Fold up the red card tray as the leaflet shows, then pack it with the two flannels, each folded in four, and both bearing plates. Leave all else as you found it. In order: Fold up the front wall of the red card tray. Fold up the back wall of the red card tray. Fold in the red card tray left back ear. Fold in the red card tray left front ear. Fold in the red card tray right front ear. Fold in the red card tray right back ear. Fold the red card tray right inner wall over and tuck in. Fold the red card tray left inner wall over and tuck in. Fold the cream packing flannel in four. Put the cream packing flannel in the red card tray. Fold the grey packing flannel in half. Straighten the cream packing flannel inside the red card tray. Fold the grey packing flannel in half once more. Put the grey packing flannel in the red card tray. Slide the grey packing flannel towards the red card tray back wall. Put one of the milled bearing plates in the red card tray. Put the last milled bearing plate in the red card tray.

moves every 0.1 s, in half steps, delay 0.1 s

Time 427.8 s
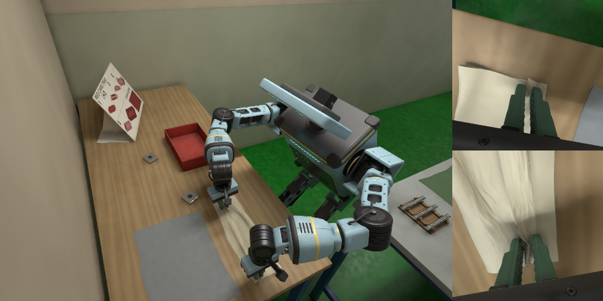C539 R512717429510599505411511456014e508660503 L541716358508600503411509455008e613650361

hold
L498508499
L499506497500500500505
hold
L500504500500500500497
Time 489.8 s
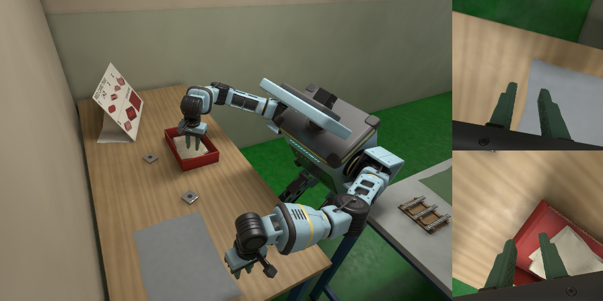C539 R477685481500600500402500522029e502652549 L525696349500600500411500455028e599649371

R510508430499476502500 L489518495
R509510427499476502500 L489518495500500500496
R509512424500476500500e502494432 L489516495
R511514421500474500495 L486518496498500499497
R511514418500474500500 L486520496
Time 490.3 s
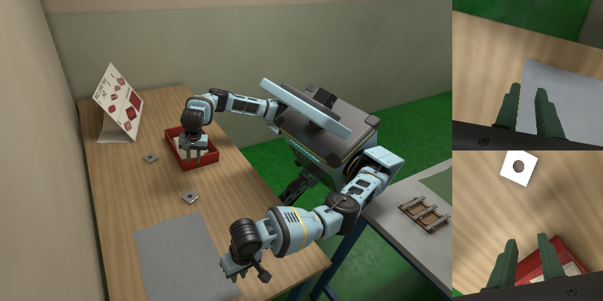C539 R479687462500600500400500501022e502651535 L522700348500600500411500455017e595652374

R511516418498474499496 L486520496500502500497
R510518416497474501500 L487520494
R509522413499472502500 L486522496500500500500
R509528413500472500500 L488522497
R508532415500472500495 L491522499e465522542
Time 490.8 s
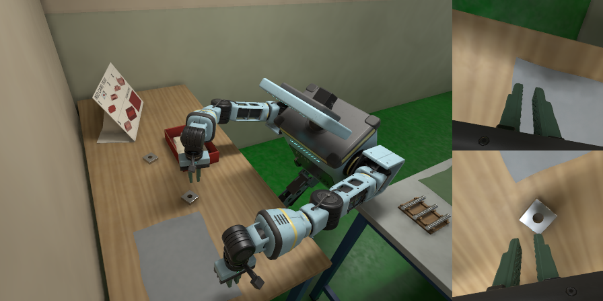C539 R482693437501600500404501472017e507654507 L518707347500600500410500456014e586658383

R508534422499476502500 L494520498e477518531
R506536432499480502500 L497520501500500500497
R506538444499486502500 L499518497
R505536453499490502500 L498518499
R500538467 L500518500
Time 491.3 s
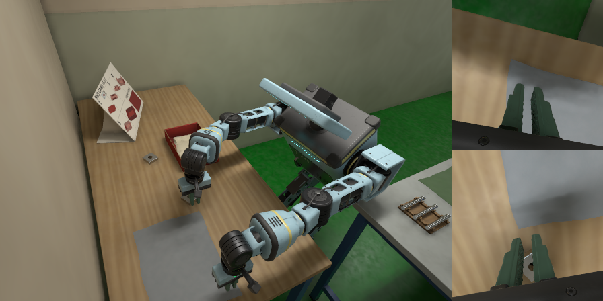C539 R483702420501600500410501457012e516657490 L517711346500600500410500456011e583661387

R501540477 L500516500e507506490
R501540484 L500512500e505504489
R502540487 L500510500
R499536490 L500510500
R499528494 L500508500
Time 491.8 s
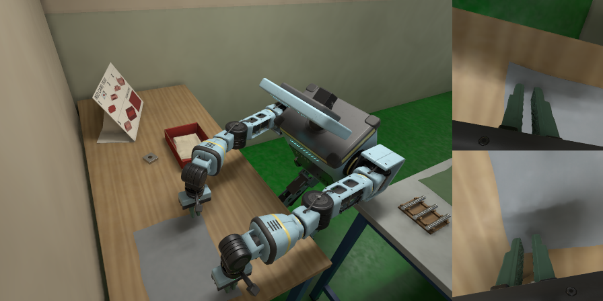C539 R483714415500600500410500456012e524663480 L517716347500600500410500456011e584663385

R501516498
hold
L500500500
hold
hold
hold
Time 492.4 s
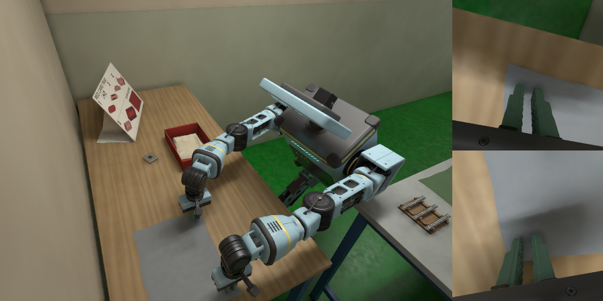C539 R483716414500600500410500456012e524665480 L517716346500600500410500456011e584663384

R500502500 L500502500
hold
R500504500 L500502500
L500502500
R501504498
R506504502 L505502503
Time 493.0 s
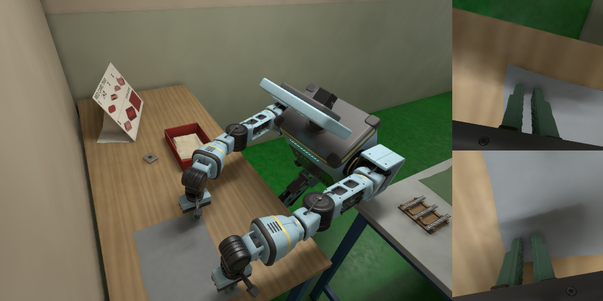C539 R483717414500600500410500456012e524665480 L517717346500600500410500456011e584664384

R513502506 L513504506
R519502510 L521502509
R525504514 L525502514
R530504517500500500497 L531502515
R536504519501500498494 L537502517
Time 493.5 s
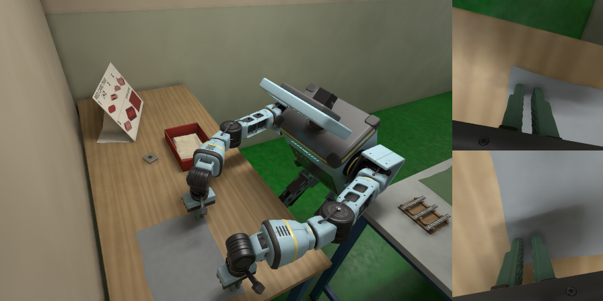C539 R488718417500600499410499456012e518666487 L522717349500600500410500456011e594661373

R542504520 L542502520
R547504524501500498509 L545502522
R550504526 L548502525
R550502526 L548502525
R550502526 L548502525
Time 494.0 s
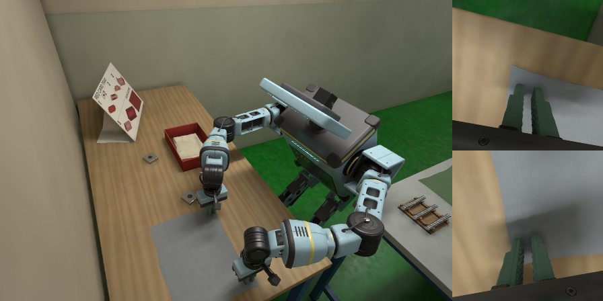C539 R500717422500600500410500456012e511667497 L534717355500600500410500455011e610658361

R550502526 L550502526
R548502525 L548502525
R546502525 L545502522
R542502523 L541502522
R539502521 L537502520
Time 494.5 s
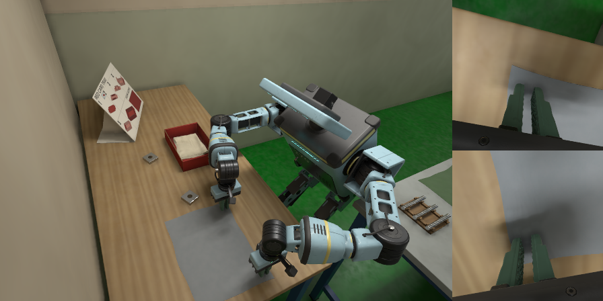C539 R513717429500600500410500456012e507669504 L547717361500600500410500456011e623657355

R532502516 L532502516
R527502513 L527500513
R522502510 L521502509
R516502508 L514502507
hold
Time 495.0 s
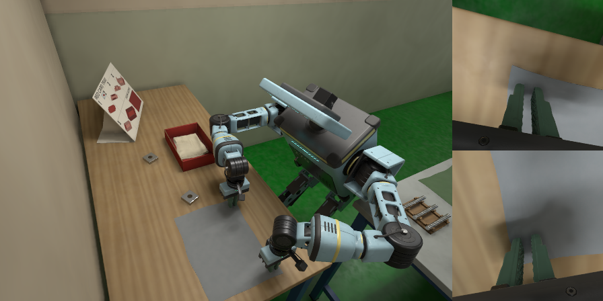C539 R521717433500600500410500456012e506670507 L555717365500600500410500455011e631657352

R502502501 L502502501
hold
hold
R498494499 L498494499
R495486497500498500503 L495486497500500500504
R492480495 L491480496
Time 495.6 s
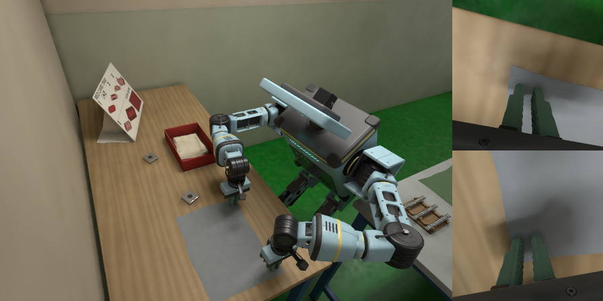C539 R521717433500600500410500456012e506670507 L555716365500600500410500456012e631657352

R489478495500500500508 L487480494500502500508
R481480492 L482482491
R474484488500500500513 L474486488500500500514
R468488484 L468488484
R461490479500500500511 L463490480500500500511
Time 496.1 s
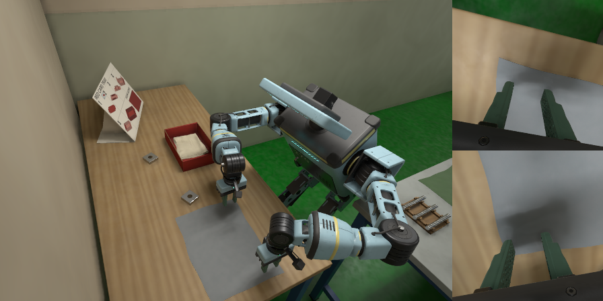C539 R516712431500600500410500456036e507668506 L550712363500600500410500456037e628655353

R457494479 L457494479
R455496478500500500505 L454496479500500500505
R454500479 L457500479
R457504479499500502503 L458506480
R460508481e509494482 L462510482
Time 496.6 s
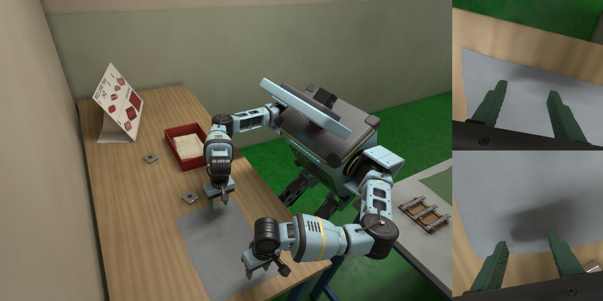C539 R504711425501600500410501456054e509666501 L538710357500600501410501456053e616656358

R466512482e510496485 L468512484
R474514488 L477514487
R484518492 L486518493497500501503
R492518495 L491518496
R495516497 L495516497
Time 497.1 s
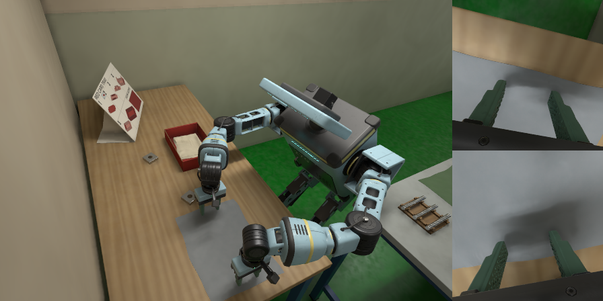C539 R497714422500600500410500456054e511666496 L531714354500600500410500456056e608658362

R498510499 L498510499
hold
hold
L500500500
R500504500 L500502500
R500506500 L500504500
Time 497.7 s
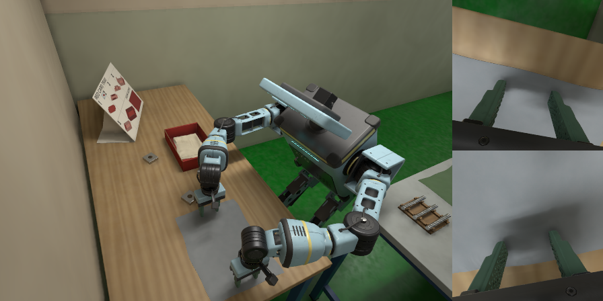C539 R497716421500600500410500456054e511668496 L531716354500600500410500456056e608659362

R500506500 L500506500
R500506500 L500506500
R500506500 L500506500
R500506500 L500508500500500500497
R498508499
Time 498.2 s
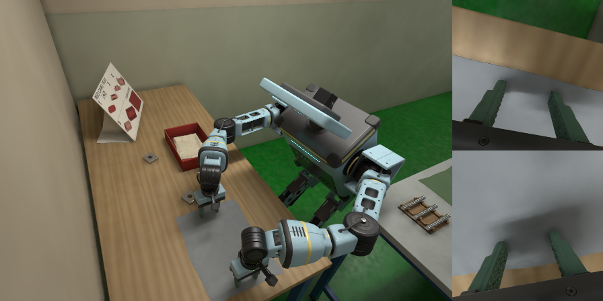C539 R497718421500600500410500456054e511669496 L531717354500600499410500456055e608660362

L500508500501500498490
hold
R500506500500500500490
R500506500500500500490 L500506500
hold
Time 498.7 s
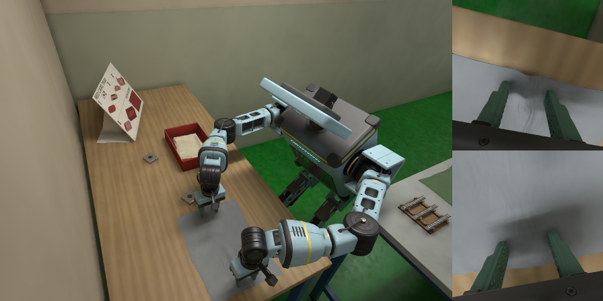C539 R497718421500600500410500456045e512669496 L531717354500600499410500456045e607660362

hold
R497508501500500500490 L500508500501500498490
hold
R498506499
hold
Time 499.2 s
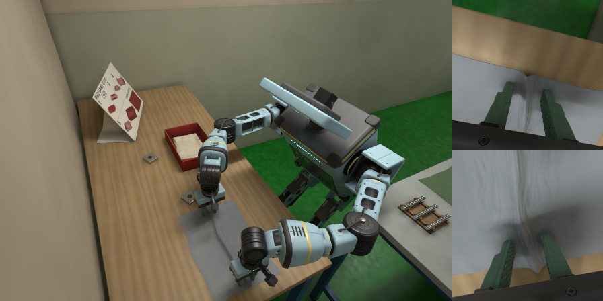C539 R497718421500600500410500456035e512669496 L530717354500600499410500456035e607660362

R498506499500500500490 L503506499501500498490
hold
hold
L500508500
R499508502500500500490 L500508500500500500490
hold
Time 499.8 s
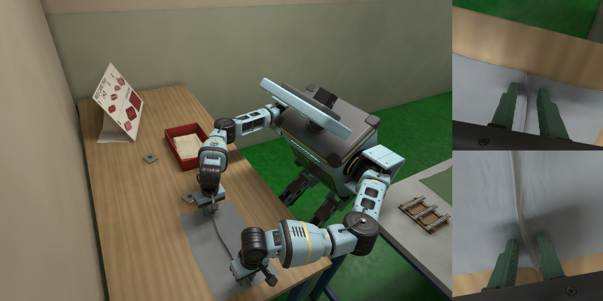C539 R497718421500600500410500456025e512669496 L531717354500600500410500456026e607660362

R498506499
hold
R498508499500500500492 L501506498501500498492
hold
L500508500
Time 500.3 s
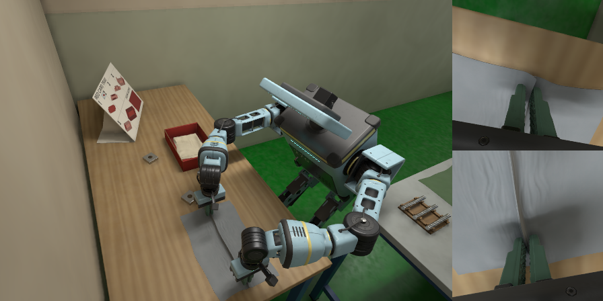C539 R497718421500600500410500455007e512669496 L531717354500600500410500456008e608660362

hold
R499506502500500500495
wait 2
R498508499
L500506500
hold
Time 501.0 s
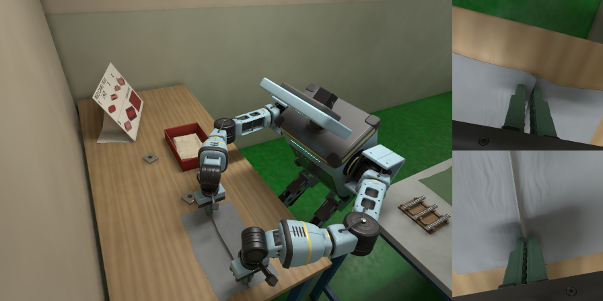C539 R497718421500600500410500455002e511669496 L531717354500600500410500456008e608660362

hold
L500508500
R498506499
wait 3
R500508500
L500506500
hold
L500508500
R498506499
hold
hold
R500508500
L500506500
hold
L500508500
hold
R498506499
hold
hold
R500508500
L500506500
hold
L500508500501500498495
hold
R498506499
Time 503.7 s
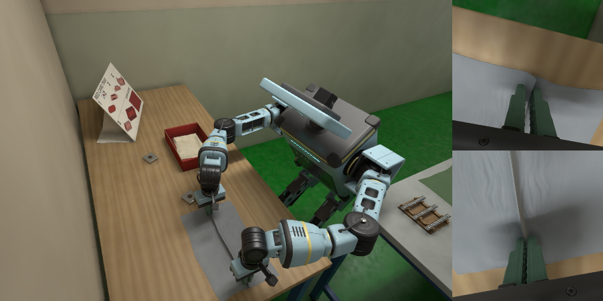C539 R497718421500600500410500455002e511669496 L531717354500600500410500456007e607660362

hold
hold
R500508500
L498506499
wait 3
R500502500 L500500500
R500496500 L500494500
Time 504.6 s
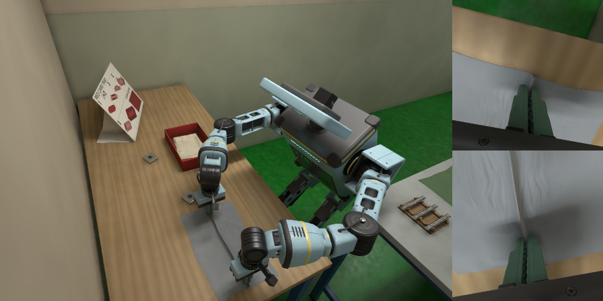C539 R497718421500600500410500455002e511669496 L531717354501600500410500456003e607660363

R500486500 L500484500
R499474502 L502476501
R500468500 L502470501501500503500
R500466500 L502466501
R502462501 L503460499
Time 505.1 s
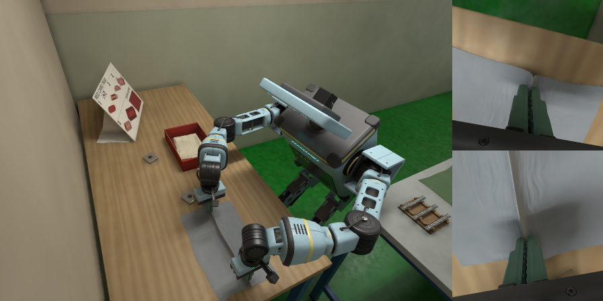C539 R497713421500600499410500456002e511667496 L531712354500600500410500456003e608658362

R502456501 L503458499
R502454501 L503454499
R502452501503502499500 L502454501
R502452501 L502454501
R503452502 L503452502
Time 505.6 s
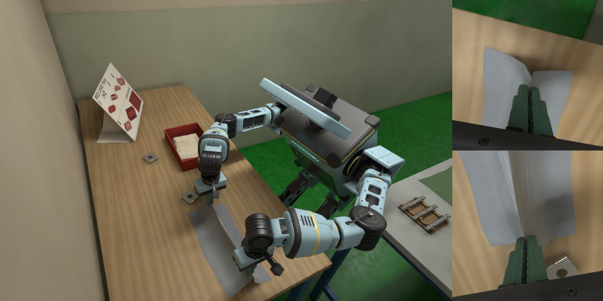C539 R497701422501600500410501456002e512661495 L531701354499600500410499456003e609652363

R505454503 L503454502
R504458505e503474502 L502458504
R506464509e500474507 L504464508
R506468513 L506468513
R506472516 L507472514
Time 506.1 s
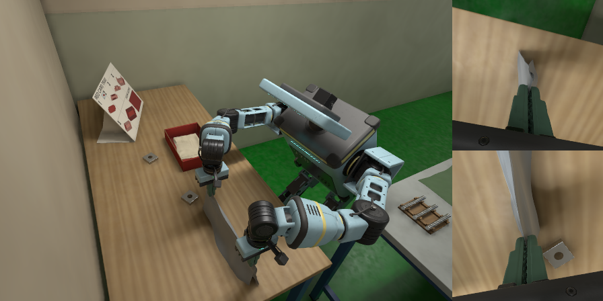C539 R499689423501600501410501456002e513654495 L532689355499600500410500456003e609647364

R506478516e492484519 L506478513
R507484512e495480516 L503482509e502494501
R505490511500500500500e496484514 L503490509e502492501
R505500515e492494516 L506500513
R504502519 L505502518
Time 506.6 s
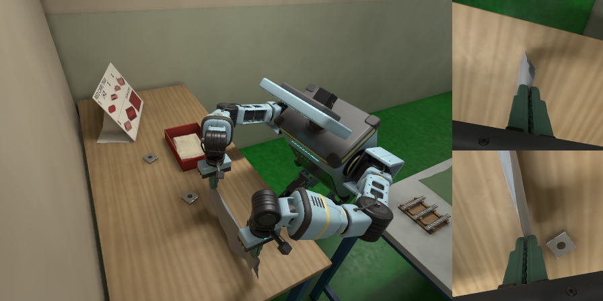C539 R500683427500600500410501456002e512649499 L534683359500600500410500456003e610644364

R506510523 L506510523
R510512525 L510512525
R513516523 L515516524
R519518522499500502500 L519518522499500502500
R522522521496500507500 L521522519496500507500
